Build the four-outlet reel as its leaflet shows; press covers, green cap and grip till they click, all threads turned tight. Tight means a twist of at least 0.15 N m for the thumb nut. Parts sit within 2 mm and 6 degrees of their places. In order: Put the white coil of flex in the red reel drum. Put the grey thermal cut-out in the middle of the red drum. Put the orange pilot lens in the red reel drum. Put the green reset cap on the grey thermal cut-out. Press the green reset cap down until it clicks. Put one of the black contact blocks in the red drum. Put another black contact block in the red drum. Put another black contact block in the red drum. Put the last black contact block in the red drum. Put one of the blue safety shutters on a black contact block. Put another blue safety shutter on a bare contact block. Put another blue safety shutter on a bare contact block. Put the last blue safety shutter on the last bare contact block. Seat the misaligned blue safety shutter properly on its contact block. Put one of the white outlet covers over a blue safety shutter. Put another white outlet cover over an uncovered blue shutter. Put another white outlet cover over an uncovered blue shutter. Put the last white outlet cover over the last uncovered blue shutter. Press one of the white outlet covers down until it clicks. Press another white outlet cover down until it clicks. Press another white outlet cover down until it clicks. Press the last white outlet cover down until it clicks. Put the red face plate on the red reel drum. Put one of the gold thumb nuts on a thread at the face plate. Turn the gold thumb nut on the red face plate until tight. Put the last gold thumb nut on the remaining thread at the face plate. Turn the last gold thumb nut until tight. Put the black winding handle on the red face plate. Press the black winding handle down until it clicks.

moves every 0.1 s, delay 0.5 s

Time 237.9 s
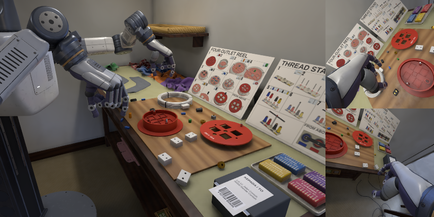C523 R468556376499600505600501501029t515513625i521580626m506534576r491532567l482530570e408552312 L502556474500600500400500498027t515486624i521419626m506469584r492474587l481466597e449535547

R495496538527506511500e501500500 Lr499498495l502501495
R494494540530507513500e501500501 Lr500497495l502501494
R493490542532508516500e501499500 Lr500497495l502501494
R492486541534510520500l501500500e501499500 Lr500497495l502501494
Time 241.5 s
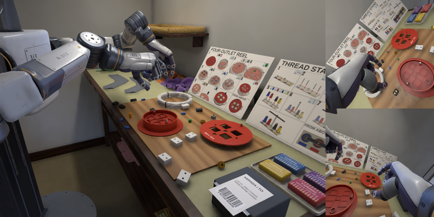C523 R494551416537586535592461499029t515513625i521580626m506534576r491533567l481535561e429534321 L502556474500600500400500498029t515486624i521419626m506466576r491468567l480466561e449535547

R490508494501509510500
R493506496500507507500
R496504497
R498501499
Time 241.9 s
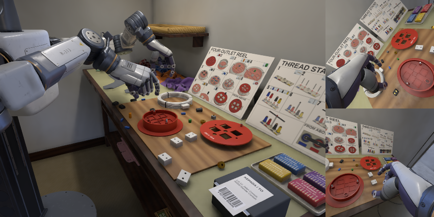C523 R487559413519591536596489476029t515513625i521580626m506534576r491533567l481535561e430531322 L502556474500600500400500498029t515486624i521419626m506466576r491468567l480466561e449535547

hold
R500500500500500500500
hold
hold
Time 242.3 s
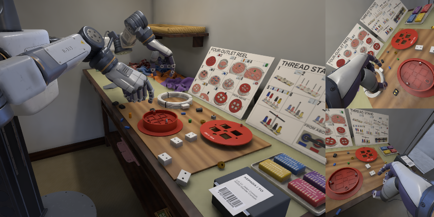C523 R483562411512593536594502465029t515513625i521580626m506534576r491533567l481535561e431529323 L502556474500600500400500498029t515486624i521419626m506466576r491468567l480466561e449535547

R503503508 L503502508499500500500
R506506518 L506505517498501500500
R511510532 L510510529496502500500
R515513542e535499536 L513514538494503500500
R518516549 L515519545493503501500
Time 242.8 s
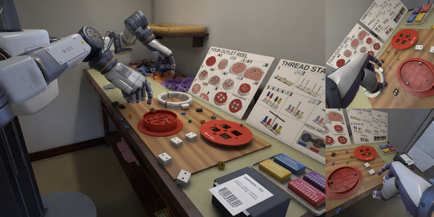C523 R482562411512593536593502464029t515513625i521580626m506534576r491533567l481535561e430529323 L502556474500600500400500498029t515486624i521419626m506466576r491468567l480466561e449535547

R520517553 L517522549493504501500
R520518554 L517524550492504501500e469515529
R520519554 L517526550492504500500e470511526
R520519555 L517526550492504500500
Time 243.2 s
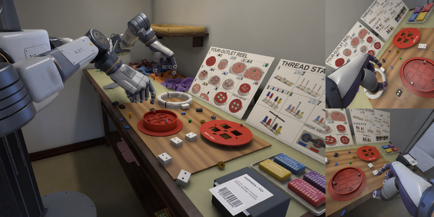C523 R486566421511593536593502464029t515513625i521580626m506534576r491533567l481535561e440530331 L506559483500600495400500501029t515486624i521419626m506466576r491468567l480466561e443539555

R519519555e522508555 L517527550492504500500
R520518554e518507555 L517526549492504501500
R520518554e515507555 L517527549492503501500
R520518554 L516525549492503501500
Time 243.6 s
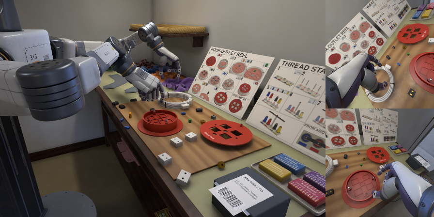C523 R494573442511593536593502464029t515513625i521580626m506534576r491533567l481535561e454532351 L512568502497599485400498506029t515486624i521419626m506466576r491468567l480466561e432545566

R519518553 L516524548492503501500
R518516549 L516520546493503500500
R516515544500501500500e500506549 L514517541495503500500
R513511535 L511512532496503500500e508501494
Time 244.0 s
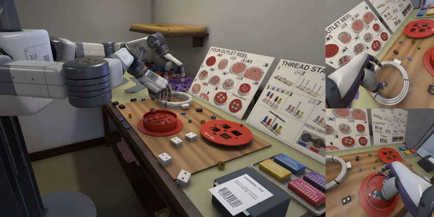C523 R502580463511593535593502464029t515513625i521580626m506534576r491533567l481535561e462536372 L519578521495597475401498512029t515486624i521419626m506466576r491468567l480466561e424549571

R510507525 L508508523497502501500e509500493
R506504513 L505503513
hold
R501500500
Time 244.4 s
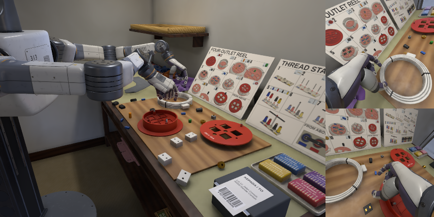C523 R509587483511593535593503464029t515513625i521580626m506534576r491533567l481535561e463540393 L525587538493594466401498516029t515486624i521419626m506466576r491468567l480466561e424553570

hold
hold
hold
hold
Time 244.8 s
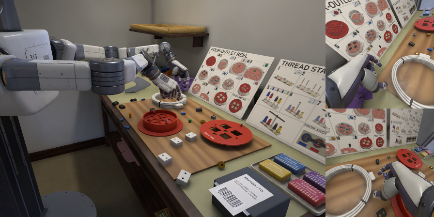C523 R512589490511593535593502464029t515513625i521580626m506534576r491533567l481535561e463540401 L527589544491593463402498518029t515486624i521419626m506466576r491468567l480466561e427553568

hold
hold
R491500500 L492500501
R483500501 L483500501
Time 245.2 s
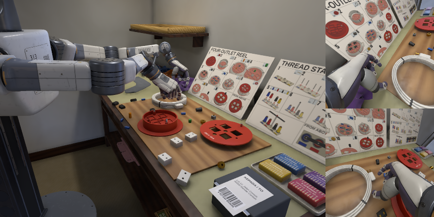C523 R512589490512593535593502464029t515513625i521580626m506534576r491533567l481535561e463540401 L527589544491593463402498518029t515486624i521419626m506466576r491468567l480466561e427553569

R478500501 L477500501
R479499501 L478500501
R486500500500499500500 L487500501
L495500500
hold
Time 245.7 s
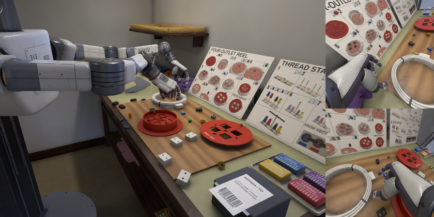C523 R509589490512593535593502464029t515513625i521580626m506534576r491533567l481535561e463540400 L525589545491593464402498518029t515486624i521419626m506466576r491468567l480466561e424553571

hold
hold
hold
hold
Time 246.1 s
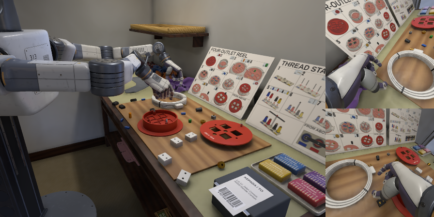C523 R503589490512593536593502464029t515513625i521580626m506534576r491533567l481535561e463540399 L519589545491593464402498518029t515486624i521419626m506466576r491468567l480466561e418553574

R501508502 L500508498
R501516505 L499516496
R501522506 L499523495
R501522505e497519504 L499523496500501499500
R502518503e497520504 L499518496
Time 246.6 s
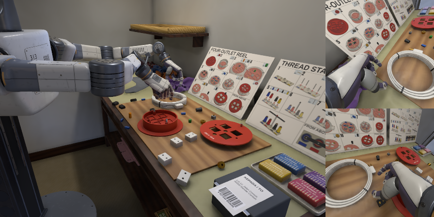C523 R503589490511593536593502464029t515513625i521580626m506534576r491533567l481535561e463540399 L519589545491593464402498518029t515486624i521419626m506466576r491468567l480466561e418553574

R501513504e497517505 L498512495
R502506506 L498506493
R502503508 L498503493
R502500508 L498501493
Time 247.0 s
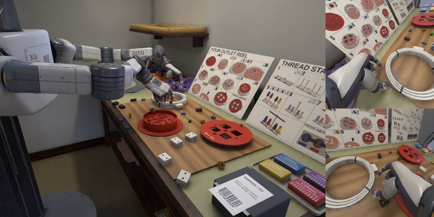C523 R504596492511593536593502464029t515513625i521580626m506534576r491533567l481535561e462545401 L518596543491593464402498518029t515486624i521419626m506466576r491468567l480466561e418556574

R502500507 L498500493
R501500506 L498500494t501501501
Rt504500500 Lt504501501i501501500
Rt507500500i501500499 Lt508502502i503502500
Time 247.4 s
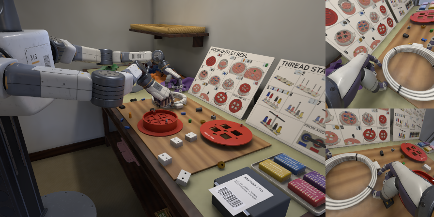C523 R504599494511593536593502465029t515513625i521580626m506534576r491533567l481535561e461550404 L518599541492593464402498518029t515486624i521419626m506466576r491468567l480466561e417557574

Rt510499499i502499499 Lt511502501i504503500
Rt513499499i503499499 Lt513502500i505503499
R500496503t515499500 L500497495t514501499i504504499
R500489504 L500490494t513500498
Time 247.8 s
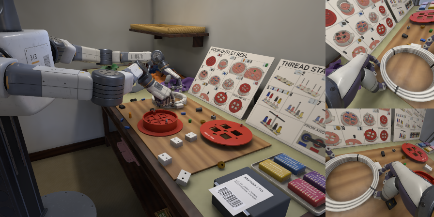C523 R505599495511593535593502464029t512514624i520581625m506534576r491533567l481535561e461550405 L517599540492593464402498518029t512486625i520419625m506466576r491468567l480466561e416557574

R500479505 L499480493
R499470505 L498472493
R498465502 L498468490e503487502
R498464497 L498465484
R497469486e504484484 L496471474
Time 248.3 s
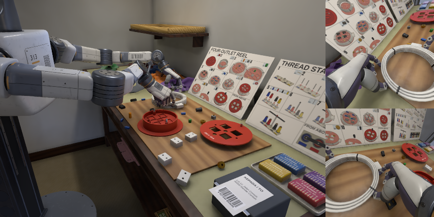C523 R505599495511593535593502464030t514512623i522580624m506534576r491533567l481535561e461549405 L517598541492593464402498518031t516489624i523420625m506466576r491468567l480466561e416557574

R494479474e504489471 L494481462499500501500
R493489465e504493464 L492491453
R493496462 L491496450
R493499461 L491499449
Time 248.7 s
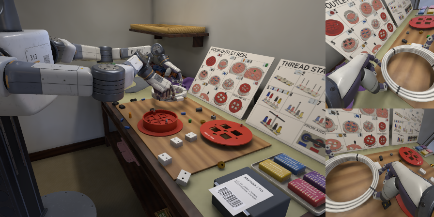C523 R505587494511593535593502464030t514512624i522580624m506534576r491533567l481535561e462544403 L517587540492593464402499518031t516489623i523420625m506466576r491468567l480466561e417552575

R493497461 L491499449
R492498460t502502501i499500502e496499460 L491500448
R492498461t503503502i498497502e494498460 L491499448e511503492
R492498461t505504502i498495502e492499460 L491499449e514501490
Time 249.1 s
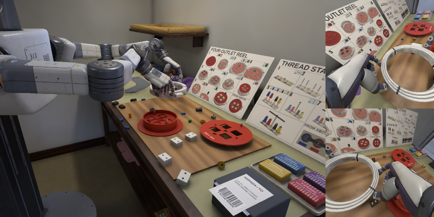C523 R503582480511593535593502464030t514512624i522580624m506534576r491533567l481535561e463541390 L515582526492593465402498517031t516489623i523420625m506466576r491468567l480466561e418552575

R492499461t511502502e489500459 L491499450e515500489
R492499460t516501501i503494500e487500458 L491500450
R493499460t521501499i505495499e485499459 L491499450499500500500
R492498460 L491499450
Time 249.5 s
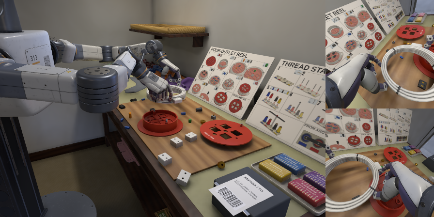C523 R500582464511593535593502464029t511514624i520582626m506534576r491533567l481535561e462542373 L512582509492593465402498517031t517489623i523421625m506466576r491468567l480466561e422553572

R492498461 L490499450
R493500466 L490501453
R494504471 L491504458
R496509482 L493509469
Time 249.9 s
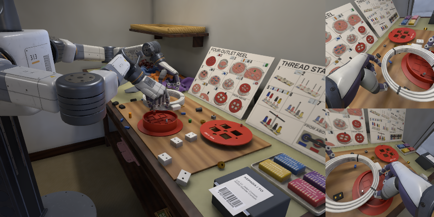C523 R497582447511593535593502464029t512513625i520580626m506534576r491533567l481535561e456541356 L509582493492593465402498517031t517490623i524421625m506466576r491468567l480466561e427553568

R498513493t500502499i498502499 L495514480
R499512502t501503499i497502498 L497514489
R500507505t502504499i496502498
Rt508503500i499500499e502498502 L498502494
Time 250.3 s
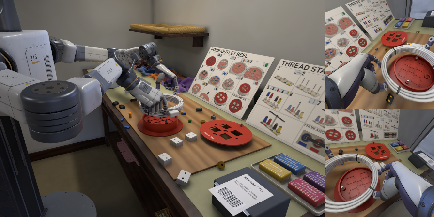C523 R494583431511593535593502464030t515512625i522579626m506534576r491533567l481535561e448542342 L507583478492593465401498517031t516489623i523421625m506466576r491468567l480466561e434555562

Rt514501501i502497501
Rt521499501i506494502 Lt495495502i495498502
Lt492492502i492498501
Lt492490502i492499501
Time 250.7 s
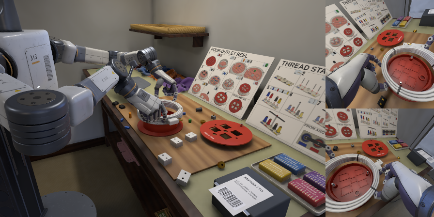C523 R494587429511593535593502464028t509515623i518583624m506534576r491533567l481535561e446545339 L506587474492593464402498517031t518490623i524421625m506466576r491468567l480466561e435558560

Lt500494502
R500498503501500500500 Lt511499501i504505500
Rt492503500i496502499 Lt522505499i508508499
Rt488504499i494504498
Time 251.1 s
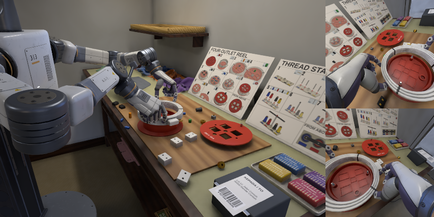C523 R494588429511593535594502465030t516512624i522580626m506534576r491533567l481535561e446544339 L506587474492593464402498517028t510485624i518418626m506466576r491468567l480466561e435558560

R500499503t488505499i493504498 L498499495500500500500
R499504498505499499500t497502499i498501498 L496497491504499499500
R498508493509497497500t508498501i504497500 L493494488507498498500t497497500
R497509493509498497500t519494501i508491501 L494495488507498498500t494495500
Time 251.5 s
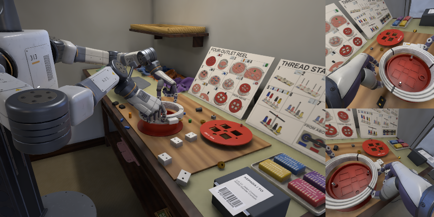C523 R494588429511593535594502465029t517512624i522579626m506534576r491533567l481535561e446544339 L506587474492593464401498517027t508483625i517417626m506466576r491468567l480466561e435558560

R497506497 L496498492504499498500t492493500
R499503505503499499500 L499501498502500499500t496493499
R502501509t504503501i502500502 L500502501t502495500
R502500508500499500500t503507501i502502502 L500503500499501501500t509498500
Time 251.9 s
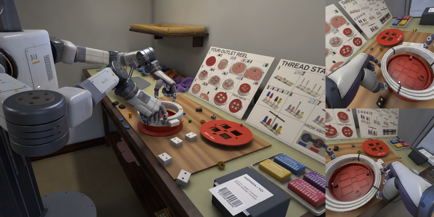C523 R494589428511591540594503466027t505517623i515585623m506534576r491533567l481535561e443546336 L505587472493595469401498516030t517489624i521422625m506466576r491468567l480466561e436557558

R501500505499500500500t502510501i502503502 L498506498497501501500
R500501504497499501500t504510500i502502501 L498508497496501501500
R499501505496499501500t506507499i502499499 L498510498495501501500t505504501
R500504505t508503499 L499512497495501501500t506506501
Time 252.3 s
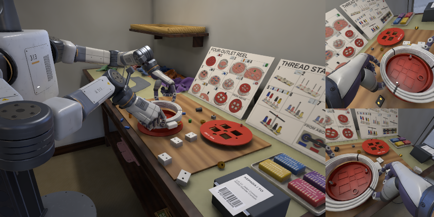C523 R493591427513589544594503467032t516510624i521579625m506534576r491533567l481535561e441548333 L505587472496596473401499514026t508483624i519419625m506466576r491468567l480466561e437557558

R500507504498500500500 L498516496496501501500t508508501
R500511503 L497517495t510507500
R500511503 L497518495t511503499e498505500
R500510503 L497516494t512497499
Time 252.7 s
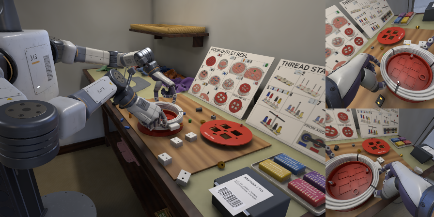C523 R493592427511591540594503467027t513518625i521585627m506534576r491533567l481535561e443548335 L505589473494595469401499514027t513484624i520419625m506466576r491468567l480466561e436558559

R500507503 L498511494499501500500
R500504503 L498505494
R499504502 L498503496
R498503495e496497494 L501501503
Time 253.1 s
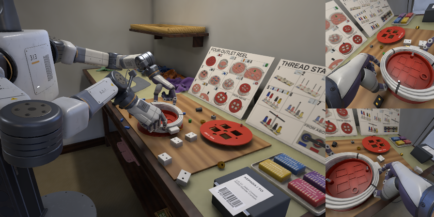C523 R493596427511592538594503466027t513518624i522584626m506534576r491533567l481535561e443550336 L505594473494594467401498514035t515493624i520420625m506466576r491468567l480466561e434561559

R496502488 L502501510
R497500488t500492501i498494500 L503499510t496493501
Rt496490501i498497500 L502499506t488489501
Rt496494500i498499500 Lt488493500
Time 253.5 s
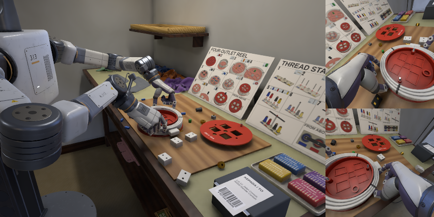C523 R493598427511592538594502467027t513517624i522584625m506534576r491533567l481535561e443551336 L504597473494594467401499515035t516493624i520420625m506466576r491468567l480466561e434562560

Rt498500500i500501500 Lt497499500
Lt503504500
Rt500502500
R500494499 L500494500
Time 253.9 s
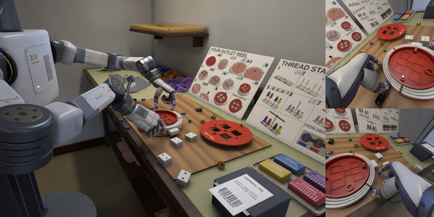C523 R492598423511591539594502467029t517513625i521579626m506534576r491533567l481535561e440550333 L505597476493594466401499515026t516486625i521423625m506466576r491468567l480466561e432561561

R500487499 L500487501
R499477498 L501477502
R499470497 L500470503
R499468497 L500469503
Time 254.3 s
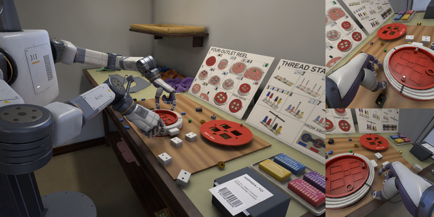C523 R492598423511592539594503467030t515513625i521580626m506534576r491533567l481535561e440550333 L505597476493594466401499515026t514485625i521423625m506466576r491468567l480466561e432561561

R499474498 L500474503
R499484499 L501484502
R500493499
hold
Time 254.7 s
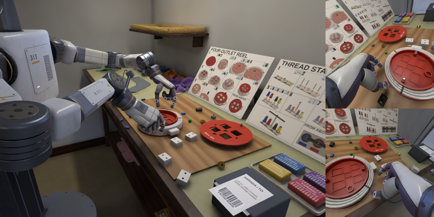C523 R492591423511591539594502467029t515513625i521580626m506534576r491533567l481535561e440546332 L506589477494594466401499515027t515486625i521423625m506466576r491468567l480466561e433558562

L500500499
hold
hold
hold
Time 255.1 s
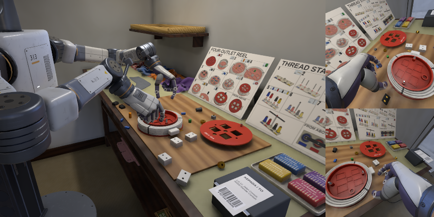C523 R492583422511592539594502467029t515513625i521580626m506534576r491533567l481535561e440543331 L506582478493594466401499515027t515486625i521423625m506466576r491468567l480466561e434555562

R501508501e501499501 L500508499
R502516503499499500500 L500517499499500500500
R502524505 L501525498
R502527506498499500500 L501528498498500501500
R502527506 L501529497
R502524506498499500500 L500527497e497509499
